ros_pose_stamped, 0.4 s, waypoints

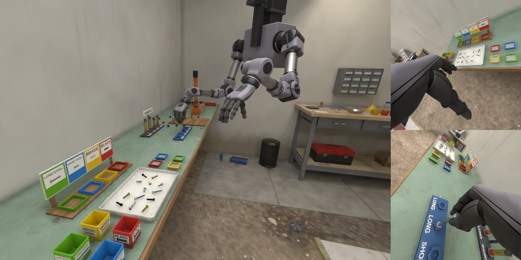R 551 -212 99, 6 -1 -100, 85 52 4, 5, tips 15 34 124, 21 55 126, 5 54 125, -11 40 63, -27 38 57. L 593 425 283, 0 0 -100, -100 0 0, 96, tips 15 12 123, 26 -105 124, 5 -106 125, -16 -106 122, -40 -102 103. Base. Camera 1080 1004 464, -45 -84 -31, -88 47 2
right_pose: {position: {x: 0.5510, y: -0.2117, z: 0.0992}, orientation: {x: 0.490, y: 0.871, z: 0.011, w: 0.026}}
right_gripper: {position: 0.0049}
right_thumb: {thumb_x: 0.0151, thumb_y: 0.0344, thumb_z: 0.1244}
right_index: {index_x: 0.0211, index_y: 0.0546, index_z: 0.1257}
right_middle: {middle_x: 0.0050, middle_y: 0.0540, middle_z: 0.1250}
right_ring: {ring_x: -0.0114, ring_y: 0.0405, ring_z: 0.0626}
right_little: {little_x: -0.0272, little_y: 0.0382, little_z: 0.0573}
left_pose: {position: {x: 0.5927, y: 0.4246, z: 0.2826}, orientation: {x: 0.707, y: -0.707, z: 0.000, w: 0.000}}
left_gripper: {position: 0.0960}
left_thumb: {thumb_x: 0.0150, thumb_y: 0.0120, thumb_z: 0.1231}
left_index: {index_x: 0.0259, index_y: -0.1054, index_z: 0.1244}
left_middle: {middle_x: 0.0050, middle_y: -0.1062, middle_z: 0.1253}
left_ring: {ring_x: -0.0161, ring_y: -0.1063, ring_z: 0.1217}
left_little: {little_x: -0.0397, little_y: -0.1020, little_z: 0.1032}
base: {forward: 0.0000, left: 0.0000, turn_left: 0.000}

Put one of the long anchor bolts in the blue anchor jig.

right_pose: {position: {x: 0.5508, y: -0.2117, z: 0.1011}, orientation: {x: 0.490, y: 0.871, z: 0.011, w: 0.025}}
right_gripper: {position: 0.0071}
right_thumb: {thumb_x: 0.0151, thumb_y: 0.0334, thumb_z: 0.1245}
right_index: {index_x: 0.0211, index_y: 0.0557, index_z: 0.1259}
right_middle: {middle_x: 0.0050, middle_y: 0.0543, middle_z: 0.1246}
right_ring: {ring_x: -0.0114, ring_y: 0.0405, ring_z: 0.0632}
right_little: {little_x: -0.0272, little_y: 0.0382, little_z: 0.0579}
left_pose: {position: {x: 0.5925, y: 0.4246, z: 0.2826}, orientation: {x: 0.707, y: -0.707, z: 0.000, w: 0.000}}
base: {forward: 0.0001, left: -0.0002, turn_left: 0.000}
